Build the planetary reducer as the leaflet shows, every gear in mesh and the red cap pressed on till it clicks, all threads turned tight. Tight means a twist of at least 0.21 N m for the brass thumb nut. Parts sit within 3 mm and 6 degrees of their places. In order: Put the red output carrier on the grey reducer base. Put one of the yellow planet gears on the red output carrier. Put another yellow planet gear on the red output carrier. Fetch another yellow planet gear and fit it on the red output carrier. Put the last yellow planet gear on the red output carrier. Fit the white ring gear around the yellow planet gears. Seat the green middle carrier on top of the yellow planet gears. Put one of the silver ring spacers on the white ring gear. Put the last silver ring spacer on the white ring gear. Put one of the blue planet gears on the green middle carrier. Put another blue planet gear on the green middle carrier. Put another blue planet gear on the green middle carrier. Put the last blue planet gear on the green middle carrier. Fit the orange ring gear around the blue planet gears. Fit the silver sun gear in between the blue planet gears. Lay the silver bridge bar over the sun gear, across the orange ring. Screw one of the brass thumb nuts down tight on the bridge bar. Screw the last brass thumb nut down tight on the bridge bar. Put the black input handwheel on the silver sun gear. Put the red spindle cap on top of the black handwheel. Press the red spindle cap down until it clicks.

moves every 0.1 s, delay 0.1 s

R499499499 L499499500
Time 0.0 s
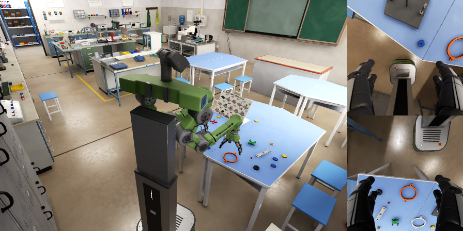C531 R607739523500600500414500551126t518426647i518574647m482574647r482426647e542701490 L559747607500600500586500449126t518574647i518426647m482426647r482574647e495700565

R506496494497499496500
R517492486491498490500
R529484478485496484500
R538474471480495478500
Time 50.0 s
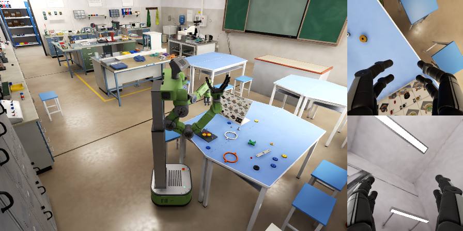C531 R577618566492401492401509491126t518426647i518574647m482574647r482426647e531738574 L599766760500600500500500600052t518534647i518466647m482467647r482534646e547724707

B492504497
B483508494
B474512490
B465516487
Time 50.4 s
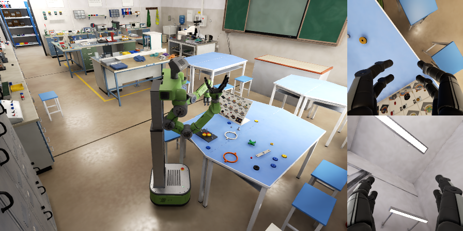C531 R573618566492401491401509493126t518426647i518574647m482574647r482426647e527738576 L597766760499600500501500600052t518534647i518466647m482467647r482534646e545724708

B458520484
B451524482
B446526480
B441528478
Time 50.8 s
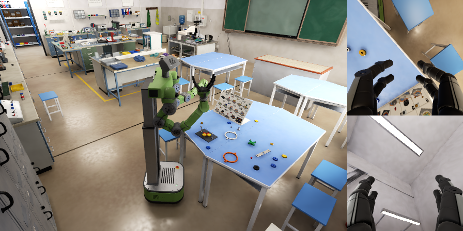C531 R550618572491401492400509497126t518426647i518574647m482574647r482426647e508738582 L584766764500600500506500600052t518534647i518466647m482467647r482534646e531724714

B439530476
B437531476
B436531476
B436531476
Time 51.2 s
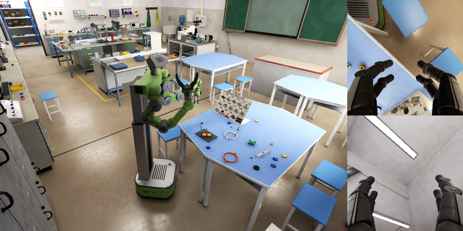C531 R520618581490401493401509504126t518426647i518574647m482574647r482426647e480738594 L568766771500600500513500599052t518534647i518466647m482467647r482534646e512724724

B439530477
B443528478
B447526480
B453523482
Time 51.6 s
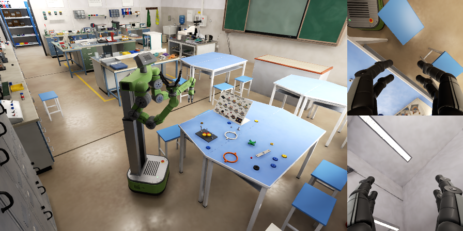C531 R492618592490401494401509511126t518426647i518574647m482574647r482426647e452738608 L552766778500600500519500598052t518534647i518466647m482467647r482534646e493724735

B460519485
B467515487
B476511491
B485507494
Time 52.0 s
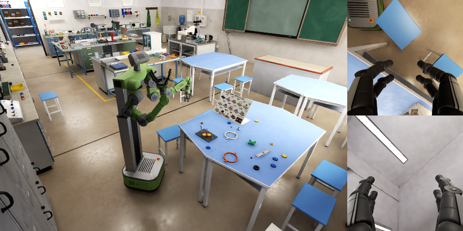C531 R474618600490401494402509515126t518426647i518574647m482574647r482426647e434738618 L542766783500600500524500597052t518534647i518466647m482467647r482534646e480724743

B493503497
B495503497
B492507495
B484513491
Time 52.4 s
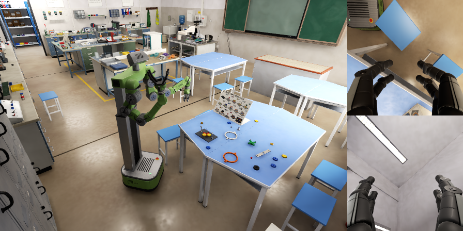C531 R472618601490401494402509516126t518426647i518574647m482574647r482426647e429738621 L541766784499600500525500597052t518534647i518466647m482467647r482534646e477724746

L496499503 B477519487
B471524483
B465529479
B460534475
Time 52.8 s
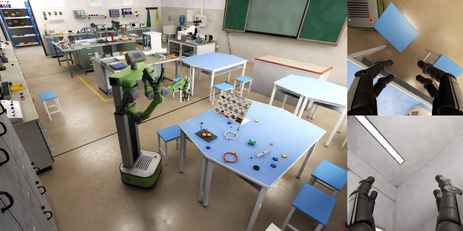C531 R459618609489401494403509520126t518426647i518574647m482574647r482426647e420738630 L537766789500600500529500596052t518534647i518466647m482467647r482534646e473724752

B456538473
B453540471
B450543469
B447545467
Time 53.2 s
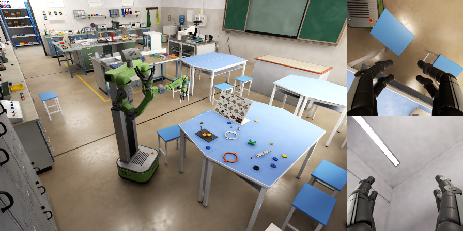C531 R440618626489401495405509528126t518426647i518574647m482574647r482426647e403738648 L532766798499600500536500593052t518534647i518466647m482467647r482534646e465724766

B445547466
B445547465
B445548465
B446547466
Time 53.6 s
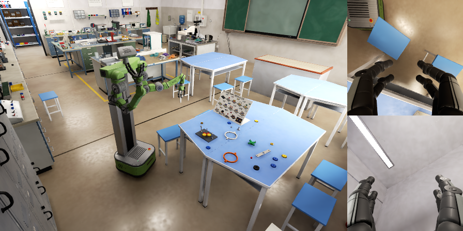C531 R417618648488401496408509538126t518426647i518574647m482574647r482426647e383738673 L525766810500600500546500589052t518534647i518466647m482467647r482534646e456724785

B447545468
B450542469
B453540471
B457537473
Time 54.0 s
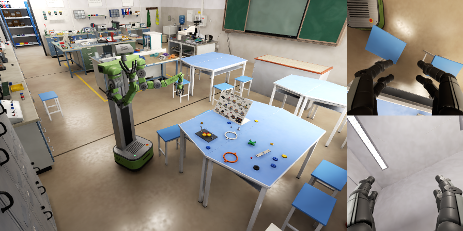C531 R398618671488401498412509546126t518426647i518574647m482574647r482426647e366738700 L521766822500600500554500584052t518534647i518466647m482467647r482534646e450724804

B462532477
B467527480
B472523483
B479518487
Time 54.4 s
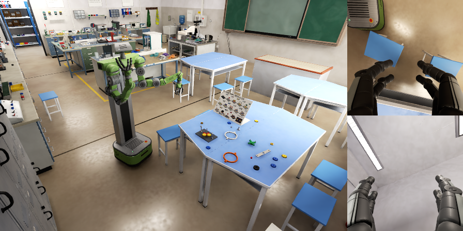C531 R385618689488401498415509552126t518426647i518574647m482574647r482426647e355738720 L519766831500600500559500581052t518534647i518466647m482467647r482534646e446724818

B486512491
B492506495
B497504497
B497508495
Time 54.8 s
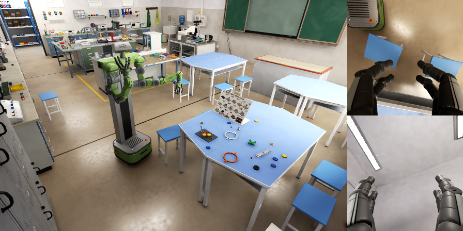C531 R381618695488401499416509554126t518426647i518574647m482574647r482426647e351738729 L518766834500600500561500579052t518534647i518466647m482467647r482534646e445724824

B495517489
B491527482
B488536476
B486544471
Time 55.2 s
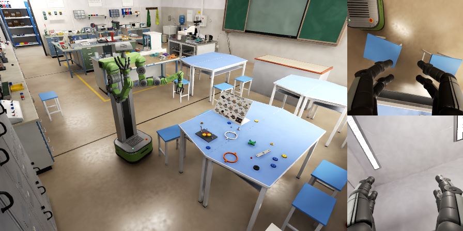C531 R380618699488401499419509557126t518426647i518574647m482574647r482426647e351738735 L522766834500600501564499577052t518534647i518466647m482467647r482534646e448724827

B484550466
B483555463
B482558460
B482561459
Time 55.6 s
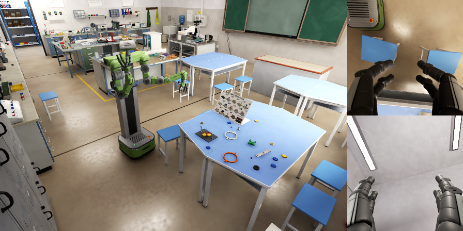C531 R379618720488401500425509565126t518426647i518574647m482574647r482426647e353738756 L534766839500600500571500570052t518534647i518466647m482467647r482534646e459724838

B481561458
B481561459
B482559460
B483555463
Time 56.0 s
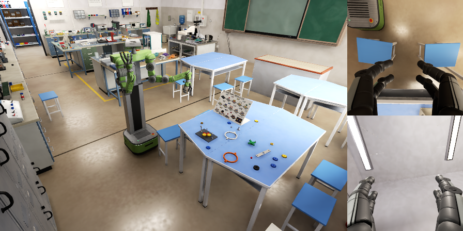C531 R381618743488401502433509574126t518426647i518574647m482574647r482426647e359738781 L549766842500600500579500561052t518534647i518466647m482467647r482534646e473724850

B485550466
B487543471
B489535476
B491526482
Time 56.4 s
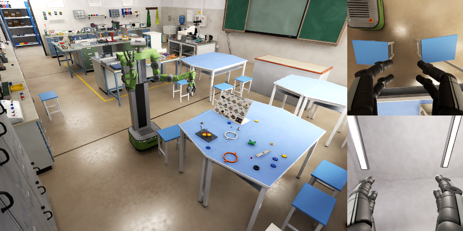C531 R384618760489401503440509580126t518426647i518574647m482574647r482426647e366738801 L561766843500600500585500553052t518534647i518466647m482467647r482534646e487724858

B494518488
B497509494
B499505497
B499509497
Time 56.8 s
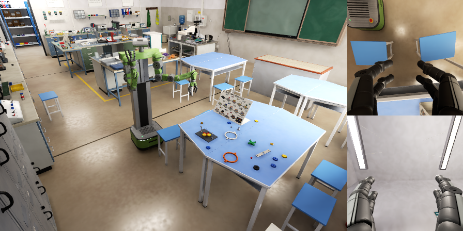C531 R385618765489401503443509582126t518426647i518574647m482574647r482426647e369738809 L564766843500600500586500550052t518534647i518466647m482467647r482534646e492724861

B499517495
B499526492
B498534489
B498541486
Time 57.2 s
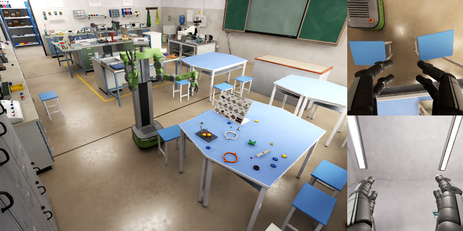C531 R389618769488401503445509583126t518426647i518574647m482574647r482426647e374738813 L570765844500600501587499549052t518534647i518466647m482467647r482534646e498724864

B498547484
B498552483
B497555481
B497559480
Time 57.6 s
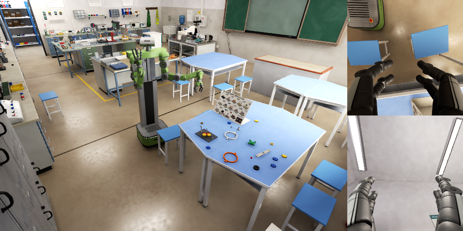C531 R402618781489401504448509585126t518426647i518574647m482574647r482426647e388738824 L586766847500600500590500544052t518534647i518466647m482467647r482534646e514724869

B497562479
B498563479
B498563479
B498562479
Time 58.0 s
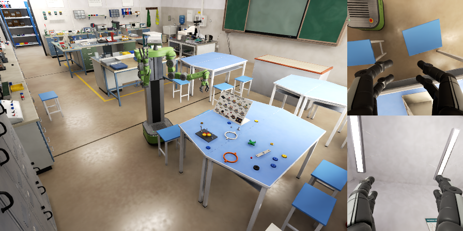C531 R419618795489401505454509588126t518426647i518574647m482574647r482426647e407738839 L607766849500600500592500539052t518534647i518466647m482467647r482534646e535724876

B497559480
B497556481
B498551483
B498546485
